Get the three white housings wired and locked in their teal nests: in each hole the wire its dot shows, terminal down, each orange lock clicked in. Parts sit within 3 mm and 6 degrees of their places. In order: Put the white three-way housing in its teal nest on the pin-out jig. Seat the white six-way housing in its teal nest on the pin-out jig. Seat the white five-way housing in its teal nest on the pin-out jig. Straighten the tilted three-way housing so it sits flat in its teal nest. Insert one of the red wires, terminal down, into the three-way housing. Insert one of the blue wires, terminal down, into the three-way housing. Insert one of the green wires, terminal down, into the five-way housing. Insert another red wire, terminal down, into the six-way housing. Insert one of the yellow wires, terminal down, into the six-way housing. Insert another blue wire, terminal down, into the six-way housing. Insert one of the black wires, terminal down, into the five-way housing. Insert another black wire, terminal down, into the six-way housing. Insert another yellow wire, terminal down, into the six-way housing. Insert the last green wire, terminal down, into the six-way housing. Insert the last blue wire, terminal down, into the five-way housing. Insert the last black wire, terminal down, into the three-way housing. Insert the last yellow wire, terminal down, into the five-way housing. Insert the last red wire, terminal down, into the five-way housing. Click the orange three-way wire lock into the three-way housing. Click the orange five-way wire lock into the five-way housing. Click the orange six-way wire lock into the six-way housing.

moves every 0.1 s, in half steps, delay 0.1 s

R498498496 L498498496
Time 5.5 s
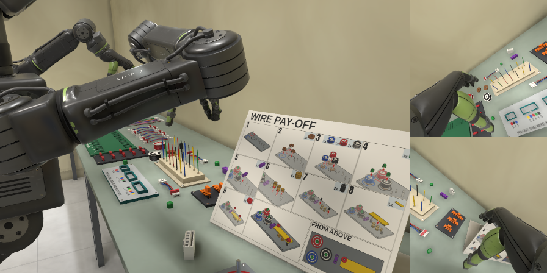C515 R492547466500600499588501548096t515488623i521606624m504606625r487607622l472604602e508510388 L431534551500600499412499452096t515512623i521394624m504394625r487393622l472396602e343522540

Lm500502500
Li498500500m500519499r500511501l500502501
L501496497i496500500m500544485r500542494l502524507
Li495500500m502554462r502563467l506554496
Lm502540457r503550448l507560468
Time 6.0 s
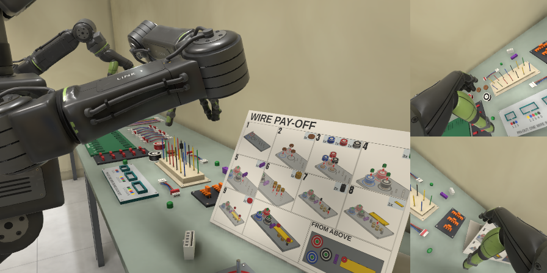C515 R492547466500600499588501548096t515488623i521606624m504606625r487607622l472604602e508510388 L431534551500600499412499452080t515512623i517394624m504440608r488439613l474424609e343521540

Li498500500m502517470l505537455
Ll501510465
Lm500501494l500500486
Lm500500495r500499495l500499494
Rm500498500
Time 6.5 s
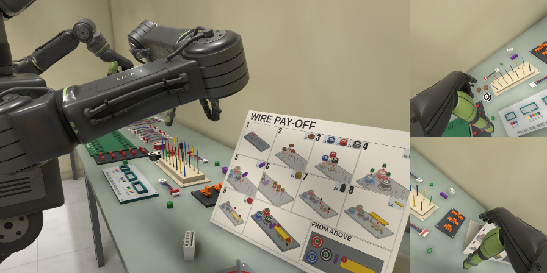C515 R492547466500600499588501548096t515488623i521606624m504606625r487607622l472604602e508510388 L431534551500600499412499452072t515512623i515395624m506457576r490461569l479461562e343521540

Ri498500500m500481499r500489501l500498501 Lr500500498
Ri496500500m500456485r500458494l502476507 Lr500500499
Ri495500500m502445462r502437467l506446496
Rm502460457r503450448l507440468
Ri498500500m502483470l505463455
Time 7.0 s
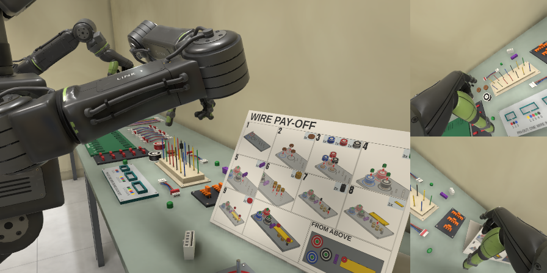C515 R492547466500600499588501548073t515488623i516604624m505547591r489542590l477549597e508510388 L431534551500600499412499452072t515512623i515394624m506457574r490460566l479461560e343521540

Rr501497480l501490465
Rm500499494l500500486
Rm500500495r500501495l500501494
B502498495
Rr500500498 B508492483
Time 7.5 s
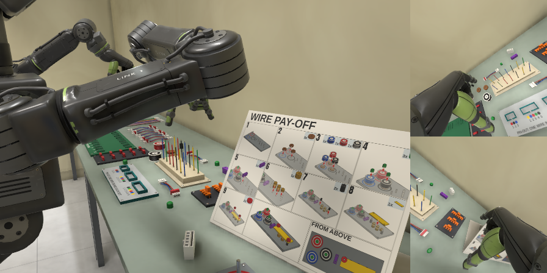C515 R492546465500600499588501547072t515488623i515605624m506543575r490540567l478539560e508510387 L432534550500600499412499453072t515512623i515394624m506457574r490460566l479461560e344521540

Rr500500499 B516484467
B522476453
L513498495 B527470442
B530467435
B531466433
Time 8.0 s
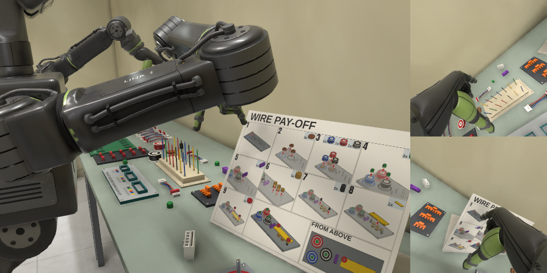C515 R518547439499600499595501530072t515488623i515606624m506543574r490540566l479539560e517510359 L474534534499600499405499470072t515512623i515394624m506457574r490460566l479461560e385520541

B529467435
B526471441
B522476451
B517482464
B509490480
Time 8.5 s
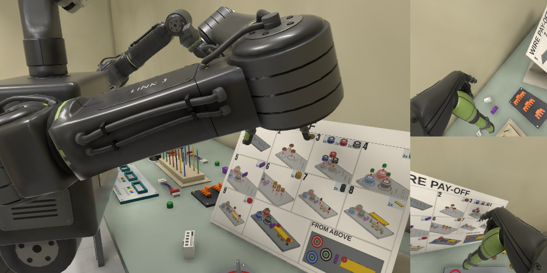C515 R538547407499600500600501510072t515488623i515606624m506543574r490540566l479539560e522509329 L515534509499600499400499490072t515512623i515394624m506457574r490460566l479461560e430522534

hold
R493496505
hold
hold
hold
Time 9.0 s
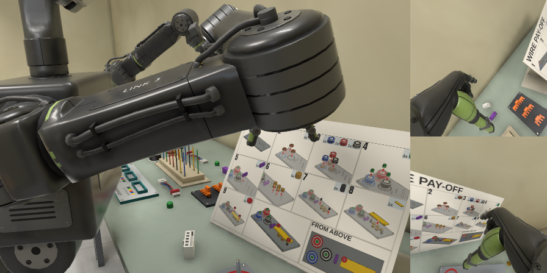C515 R538546406499600499600501509072t515488623i515606624m506543574r490540566l479539560e522509328 L516534508500600499400500491072t515512623i515394624m506457574r490460566l479461560e431522533

hold
hold
hold
hold
hold
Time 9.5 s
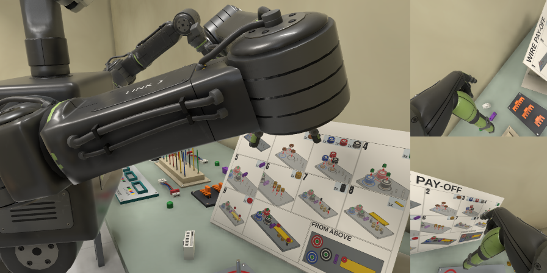C515 R539547406499600499600501509072t515488623i515606624m506543574r490540566l479539560e522510328 L517534508499600499400499491072t515512623i515394624m506457574r490460566l479461560e431522533

hold
L500502500500496500500
L500508506497490503500
L502516514495484504500
L502522521493478505500e501512502
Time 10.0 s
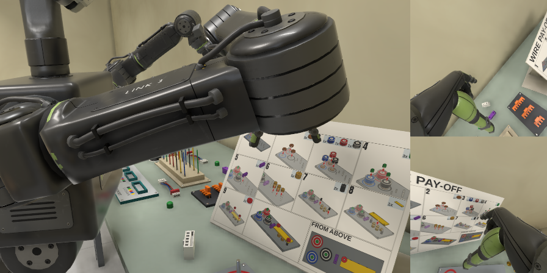C515 R539547405499600499600501509072t515488623i515606624m506543574r490540566l479539560e522510328 L517537510498600497401497484072t515512623i515394624m506457574r490460566l479461560e432523533

L505530524491472506500e503514501
L508538529490466508500e508522503
L507548532490462508500e510522504
L508550531493458509500e510526503
L508554531493454509500
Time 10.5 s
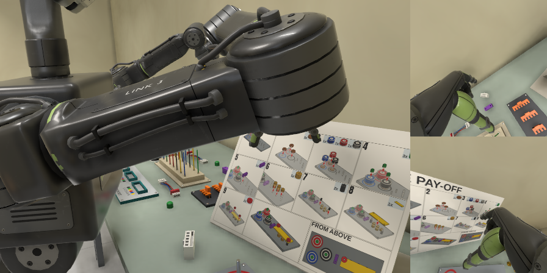C515 R539547405499600499600501509072t515488623i515606624m506543574r490540566l479539560e522510328 L519548518493599486412487454072t515512623i515394624m506457574r490460566l479461560e434528534

Re499498503 L511558532493452509500e518522501
L512562530497452510500e522526502
L511558528501452508500e526522500
L511558526503452507500e526518500
L512552523507454506500e526516500
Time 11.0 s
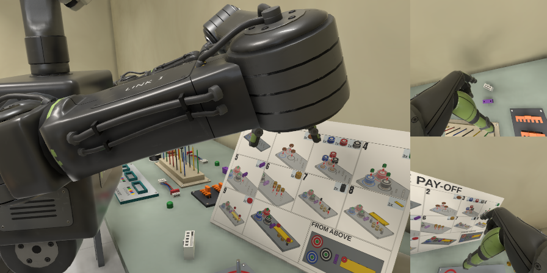C515 R539547405499600499600501509072t515488623i515606624m506543574r490540566l479539560e522509328 L523565526493598480443480420072t515512623i515394624m506457574r490460566l479461560e440534534

L510546520510458504500e530514499
L510538520513462501500e525510498
L509532518515466500500e527506498
L509526516515468500500e529504497
L508518514514474498500e524504497
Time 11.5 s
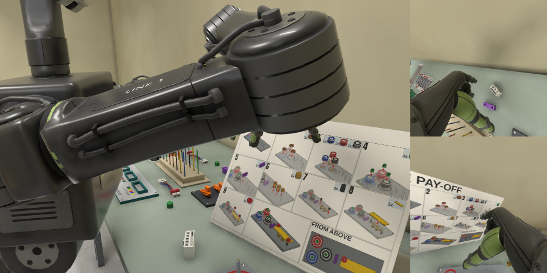C515 R539547405499600499600501509072t515488623i515606624m506543574r490540566l479539560e522509328 L527576532497599490475490404072t515512623i515394624m506457574r490460566l479461560e448537533

L506514510514478497500e516504498
L504508509512484497500e516498498
L502504506510488498500
L502500504506492498500
hold
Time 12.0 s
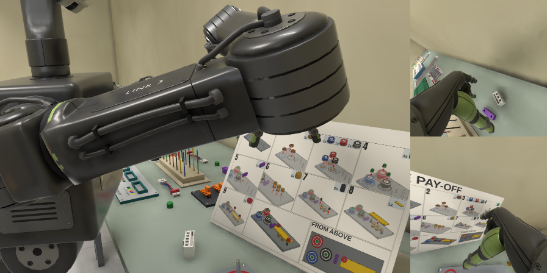C515 R539547405499600499600501509072t515488623i515606624m506543574r490540566l479539560e522510328 L528579535500600500489500401072t515512623i515394624m506457574r490460566l479461560e452537532

hold
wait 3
L496496495
hold
hold
hold
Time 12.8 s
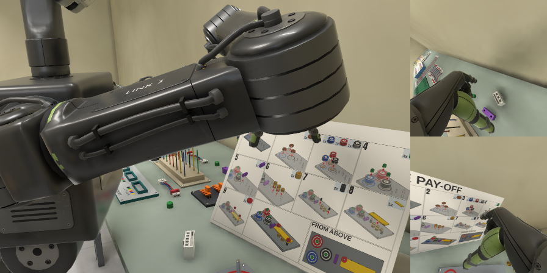C515 R539547405499600499600501509072t515488623i515606624m506543574r490540566l479539560e522510328 L528579535500600500489500401072t515512623i515394624m506457574r490460566l479461560e452537532

Rt500505501i500496501 L505514502t500489501i500511501
Rt500521504i500480504m500500498r500500498l500500498 L511532506
Rt500510503i500490503m500500499r500500499l501500500 L512540508t500486501i500514501
Rt500496499i500504499m500500501r500500501 L512542508t500488500i500512500
Rr500500501l500500501 L511544506t500494500i500506500
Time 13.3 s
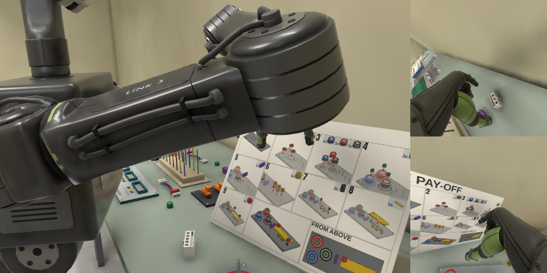C515 R539547406499600499600501509056t515499626i515596627m506543573r490540565l479539559e522510328 L531587537500600499490499401047t515496625i515412625m506457574r490460566l479461560e453540532

Rm500500501 L509542505501500497500t500495500i500504500
L503534503t500495500i500505500
L500524500t501483499i501517499m500500498r500500498l500500498
L499512498t500495500i500506500m501500500r500500499l500500499
Lt499504500i499495500m500500501r500500501l501500500
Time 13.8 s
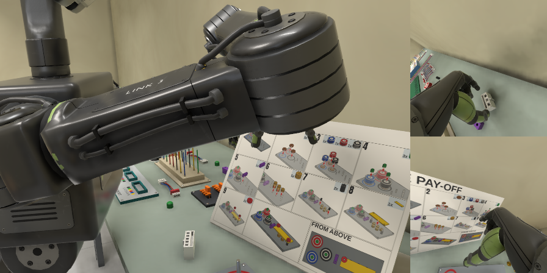C515 R539547406499600499600501509065t515491624i515599626m506543574r490540566l478539560e522510328 L533596538501600500489500401026t516482624i516426625m506457573r490460565l478461558e454542531

Lt499508500r500500501
Ll500500501
Li500498500
hold
R497498497
R496496495
hold
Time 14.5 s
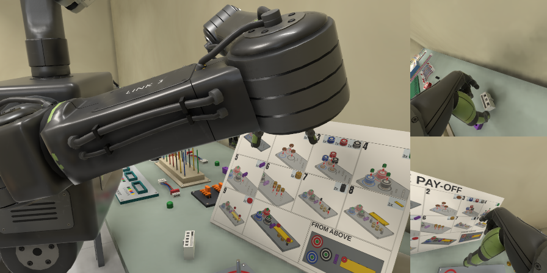C515 R539547405499600499600501509065t515491624i515599626m506543574r490540566l478539560e522509327 L533596538501600500490500401039t515490624i515416625m506457574r490460566l478461560e454542531

hold
hold
L499504498t500494500i500505500
L499512498
L498520496i500505500
L498524496t500496500i500505500
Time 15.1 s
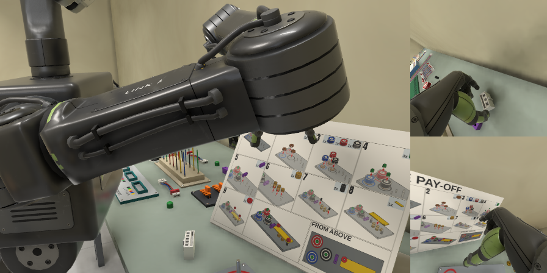C515 R539546405499600499600501509065t515491624i515599626m506543574r490540566l478539560e522509327 L533599538501600500490500401032t515486624i515420625m506457574r490460566l478461560e454543531

L499522498t500497500i500505500
L497514499t500497500i500505500
L497504499t500497500i500505500
L499500498t500496500i500505500
Lt501500500i500501500
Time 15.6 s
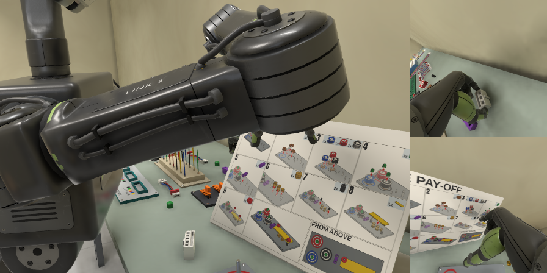C515 R539546405499600499600501509065t515491624i515599626m506543574r490540566l478539560e522509327 L533603538501600500490500401025t515482624i515427626m506457574r490460566l478461560e455544531

Lt501493499i501507499m500500499r500500499l500500499
Lt502485497i502515496m500500497r500500497l501500497
Lt502478495i503521494
Lm500500497r500500497l501499497
Lt501478495i502520495m500500497r500500497l501500498
Lm500500497r500500497l500500498
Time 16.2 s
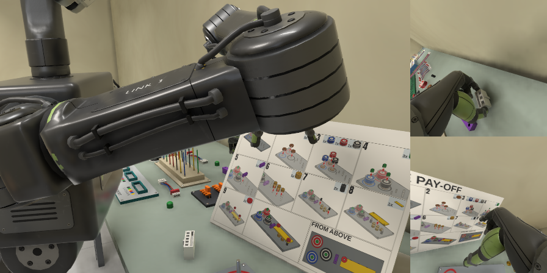C515 R539546405499600499600501509065t515491624i515599626m506543574r490540566l478539560e522509327 L533604538501600499490500401022t515480624i516429625m506456570r490460562l479460556e455544531

Lm500500497r500500497l500500498
hold
L497494499501502502500t502479495i502521494m500500497r500499497l500499498
L497478499501516502500
L499458498500534500500m500500497l500499498
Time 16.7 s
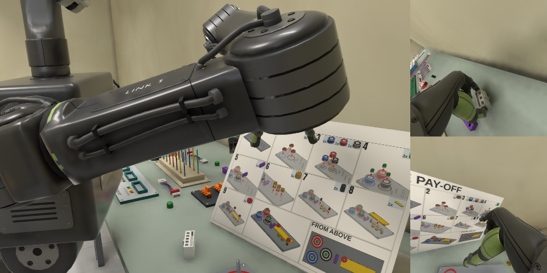C515 R539546405499600499600501509065t515491624i515599626m506543574r490540566l478539560e522509327 L533602538500600500484500401022t515480624i515429625m506456566r491460558l479459553e454543531

L499454498499550498500r499499499
L497462499500560500500
L497466497500564500500m500499499r499499499l500499499
L498466496500564500500
L497468499502564499500
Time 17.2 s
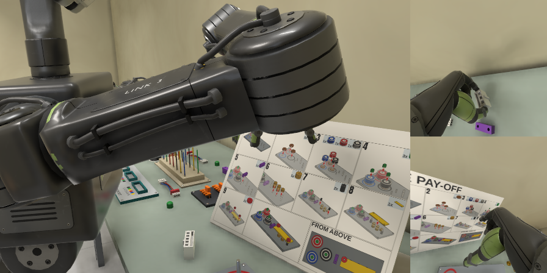C515 R538546405499600499600501509065t515491624i515599626m506543574r490540566l478539560e522509327 L532592538500600500435499424023t515480624i514429625m506456563r490458556l478458551e440535534

L497468499499564498500m500499499r500498499
L495468498499564498500
L495468498500564500500
L493468499500564500500
L493468499500564500500
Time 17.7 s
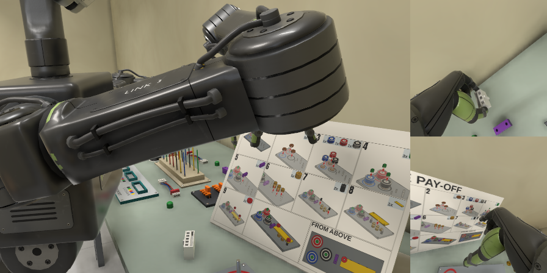C515 R539546405499600499600501509065t515491624i515599626m506543574r490540566l478539560e522509327 L532584537500600499403500476023t515480624i514429625m506455563r490457556l478458551e432530533

L492468497502564499500
L490468496502566499500
L487470495500566500500
L487470495500566500500
L486472493500564500500
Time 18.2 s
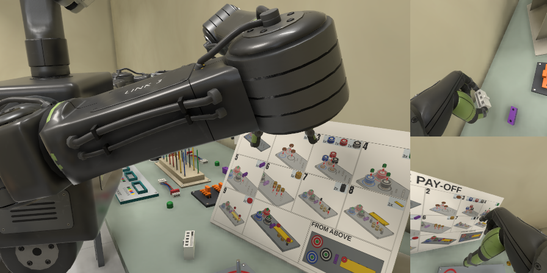C515 R539546405499600499600501509065t515491624i515599626m506543574r490540566l478539560e522509327 L529576537500600500407500536023t515480624i514429625m506455562r490457556l478458551e434530534

L484474493500564500500
L481476495500566500500
L478476494500566500500e548510500
L475480493501564502500e545504499
L474482493503564501500
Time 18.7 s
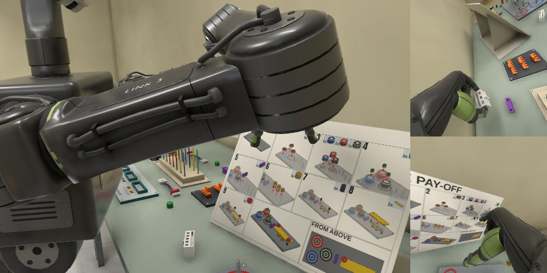C515 R539546405499600499600501509065t515491624i515599626m506543574r490540566l478539560e522509327 L524570536500600499444501583023t515480624i514429625m506455562r490457556l478458551e445533533

L471484492500564500500
L467486492500562500500
L464490491501546502500
L467494492501528502500
L478496494
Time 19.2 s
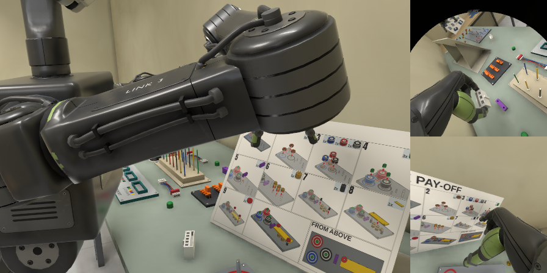C515 R539546405499600499600501509065t515491624i515599626m506543574r490540566l478539560e522509327 L516567535500600499489501599023t515480624i514429625m506455562r490457556l478458551e450534533

L490496497500504500500t501479495
hold
hold
hold
B494501508
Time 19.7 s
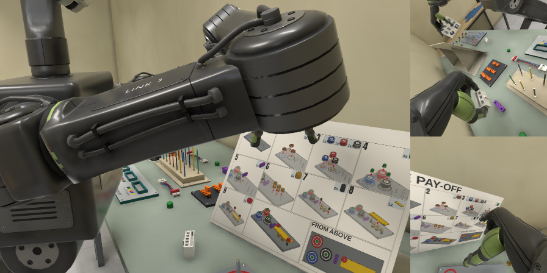C515 R539546405499600499600501509065t515491624i515599626m506543574r490540566l478539560e522509327 L515567535500600499491501600023t514480624i514429625m506455562r490457556l478458551e450534533

B482502523
B468504540
B458505553
B451505561
B448504564
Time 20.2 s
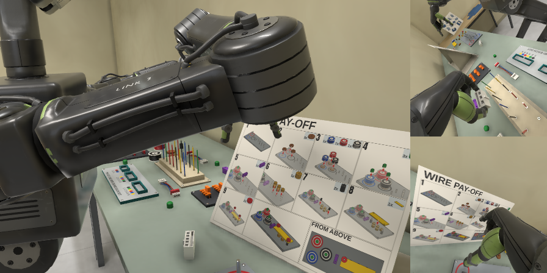C515 R517546422500600499597501524065t515491624i515599626m506543574r490540566l478539560e514509342 L473567547500600499475501597023t514480624i514429625m506455562r490457556l478458551e409534533

B450504563
B457504556
B466504543
L506500500501500502500 B478503528
B491501512
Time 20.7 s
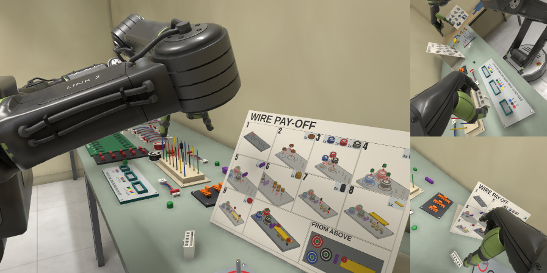C515 R489546436500600499591500542065t515491624i515599626m506543574r490540566l478539560e501509357 L423567550501600500457501590023t514480624i514429625m506455562r490457556l478458551e364534526

L509502501
hold
hold
hold
hold
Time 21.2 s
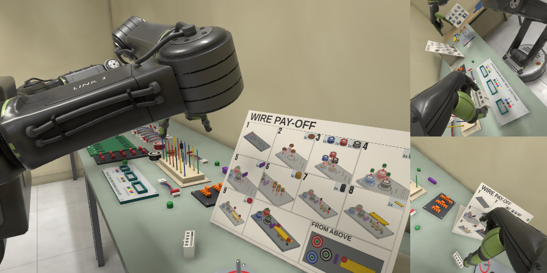C515 R491546437499600499591501542065t515491624i515599626m506543574r490540566l478539560e501509358 L424567551500600500457500590023t514480624i514429625m506455562r490457556l478458551e363534526

hold
hold
hold
hold
L499522498
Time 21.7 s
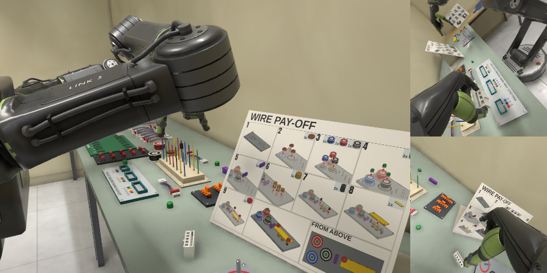C515 R491546437499600499591501542065t515491624i515599626m506543574r490540566l478539560e501509358 L424567551500600500457500590023t514480624i514429625m506455562r490457556l478458551e363534526

L501550497
L504578498
L504592498
L504586498
L504570498
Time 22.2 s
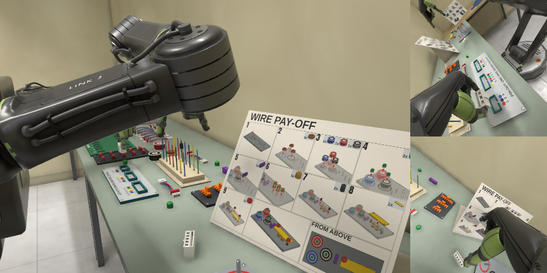C515 R490546437500600499591501542065t515491624i515599626m506543574r490540566l478539560e501509358 L425589551500600499457501590023t514480624i514429625m506455562r490457556l478458551e363538525

L501548497
L498530496
L498514496
Lt500479495
hold
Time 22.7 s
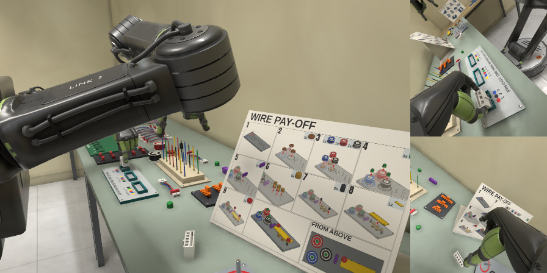C515 R490546437500600499591501542065t515491624i515599626m506543574r490540566l478539560e501509358 L425597550500600499457501590023t514480624i514429625m506455562r490457556l478458551e363540525

hold
L500498496499502503500
L500502494498502505500
L498504496500502504500
L499504498
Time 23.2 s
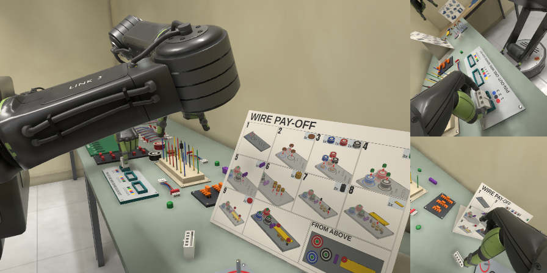C515 R490546437499600499591501542065t515491624i515599626m506543574r490540566l478539560e501509358 L425598550497600498458500591023t512480624i514429625m506455562r490457556l478458551e365541526

L499508498
L498512496t503479495
L499510498
L499510498
L501506497
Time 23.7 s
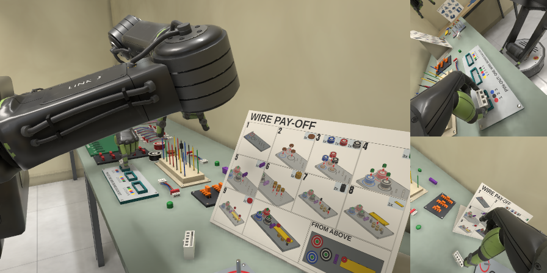C515 R490546437500600499591501542065t515491624i515599626m506543574r490540566l478539560e501509358 L424600550497600499458500591023t514480624i514429625m506455562r490457556l478458551e365542525

hold
hold
L499500498
Lt501484497i503515497
Lt500494499i501505499
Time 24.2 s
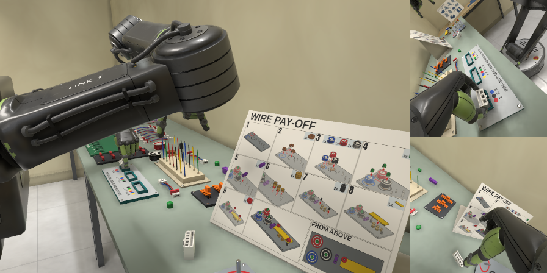C515 R490546437500600499591501542065t515491624i515599626m506543574r490540566l478539560e501509358 L425601550497600498458500591023t514480624i515429625m506455562r490457556l478458551e365542525

L499498498t500501500i500499500
Lt500503500i499497500
Lt500505500i499496500
Lt501509500i500490500m500501505r500502504l500502504
L499492498t501506500i500492500m500502507l500501503
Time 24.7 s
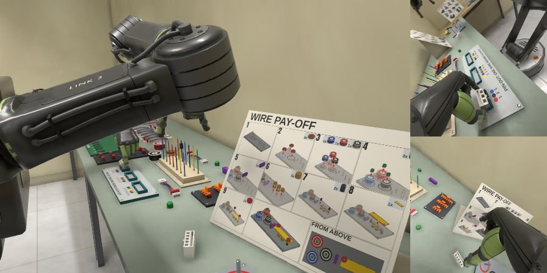C515 R490546437499600499591501542065t515491624i515599626m506543574r490540566l478539560e501509358 L425601550497600498458500591032t514486624i514422625m506455564r490457557l478459552e365542525

L498464496500498500500m500502507r500502507l501502506
L498436496500494500500m500500506r500500504l500500503
L500428496502474499500m500500505r500500504l500500503
L502430495501452497500l500500502
L503434492499440498500r500500502
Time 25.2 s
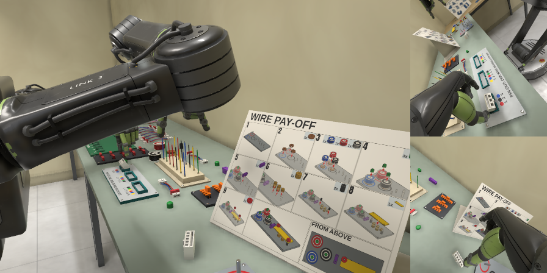C515 R490546437499600499591501542065t515491624i515599626m506543574r490540566l478539560e501509358 L425586550498600499441500581037t515489624i514418625m506457574r490459564l478460558e358536524

L508442488499436498500r500500502
L512448482501436497500l501500501
L517452478501438497500r500501501
L520458475501440497500l501501501
L523464471501442497500e462480481
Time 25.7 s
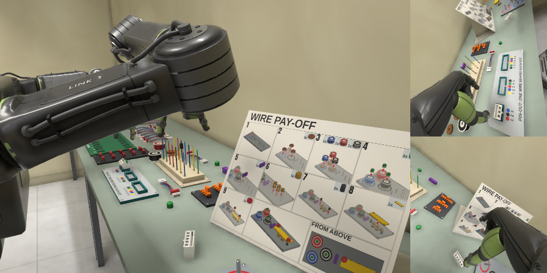C515 R490546437499600499591501542065t515491624i515599626m506543574r490540566l478539560e501509358 L429573545500600499406500534037t515489624i514418625m506457574r490460566l479460559e343527519

L527470465499440498500e472486483
L532476463499438498500e483490490
L534484460500436500500
L538490454500436500500
L544494448501444497500
